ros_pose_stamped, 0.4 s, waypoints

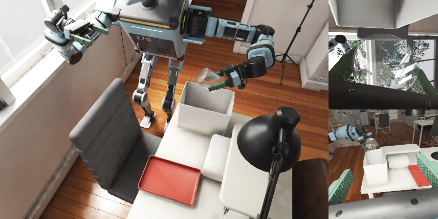R 462 -106 1159, 10 99 -11, 99 -8 15, 110. L 418 383 1000, 37 -85 -38, 92 29 24, 79. Camera 1159 403 1669, -61 -19 -77, -30 95 1
right_pose: {position: {x: 0.4615, y: -0.1055, z: 1.1592}, orientation: {x: -0.512, y: -0.541, z: -0.526, w: 0.410}}
right_gripper: {position: 0.1100}
left_pose: {position: {x: 0.4182, y: 0.3835, z: 0.9997}, orientation: {x: 0.543, y: 0.627, z: -0.241, w: 0.503}}
left_gripper: {position: 0.0788}

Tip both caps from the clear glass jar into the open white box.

right_pose: {position: {x: 0.4615, y: -0.1056, z: 1.1593}, orientation: {x: -0.512, y: -0.541, z: -0.526, w: 0.410}}
left_pose: {position: {x: 0.4230, y: 0.3814, z: 0.9997}, orientation: {x: 0.564, y: 0.640, z: -0.216, w: 0.476}}
left_gripper: {position: 0.0689}
